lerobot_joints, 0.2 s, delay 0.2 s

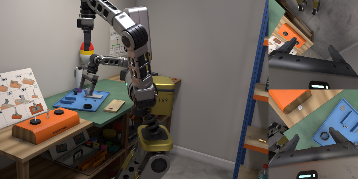R joints 87 98 -77 129 -87 82 -4, 340 -368 157, 27 9 -96, 58 -81 9, 104. L joints 167 22 -123 74 155 -115 45, 308 147 514, 0 0 -100, 0 100 0, 110. Torso joints 407. Base. Camera 241 1430 696, -11 -95 -28, -99 10 7
{"right_j1.pos": 87.1, "right_j2.pos": 97.6, "right_j3.pos": -76.8, "right_j4.pos": 128.9, "right_j5.pos": -87.2, "right_j6.pos": 81.6, "right_j7.pos": -4.3, "right_grip.pos": 95, "left_j1.pos": 167.1, "left_j2.pos": 22.4, "left_j3.pos": -123.2, "left_j4.pos": 73.8, "left_j5.pos": 154.6, "left_j6.pos": -115.5, "left_j7.pos": 45.0, "left_grip.pos": 100, "t1.pos": 406.5, "forward.pos": 0.0, "left.pos": 0.0, "turn_left.pos": 0.0}

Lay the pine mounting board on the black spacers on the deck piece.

{"right_j1.pos": 88.7, "right_j2.pos": 113.5, "right_j3.pos": -82.2, "right_j4.pos": 127.9, "right_j5.pos": -83.1, "right_j6.pos": 85.4, "right_j7.pos": -35.7, "right_grip.pos": 95, "left_j1.pos": 167.1, "left_j2.pos": 22.3, "left_j3.pos": -123.2, "left_j4.pos": 73.8, "left_j5.pos": 154.6, "left_j6.pos": -115.5, "left_j7.pos": 45.0, "left_grip.pos": 100, "t1.pos": 406.4, "forward.pos": -0.2, "left.pos": 0.0, "turn_left.pos": 0.0}
